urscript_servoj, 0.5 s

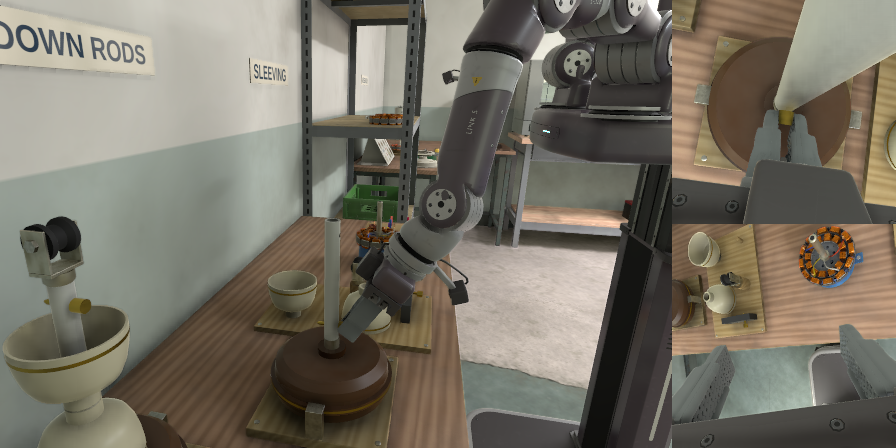R joints -3 -7 38 139 -50 -26 -123, 325 -98 341, 42 36 -84, 5 -93 -37, 94. L joints 47 70 13 82 -71 -25 28, 472 494 114, 55 0 -83, 0 -100 0, 12. Torso joints 858. Base. Camera 380 1027 431, 20 -93 -29, -98 -22 1
servoj([-0.0576, -0.1294, 0.6553, 2.4345, -0.8748, -0.4508, -2.1441]) # right
rq_move(0) # right
servoj([0.8121, 1.2182, 0.2182, 1.4253, -1.2467, -0.4350, 0.4917]) # left
rq_move(224) # left
set_torso([0.858])
set_base([0.000, 0.000, 0.0000])

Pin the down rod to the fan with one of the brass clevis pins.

servoj([-0.0592, -0.1298, 0.6552, 2.4342, -0.8736, -0.4500, -2.1437]) # right
servoj([0.8135, 1.2220, 0.2150, 1.4237, -1.2535, -0.4377, 0.4975]) # left
rq_move(180) # left
set_base([0.000, 0.000, 0.0002])
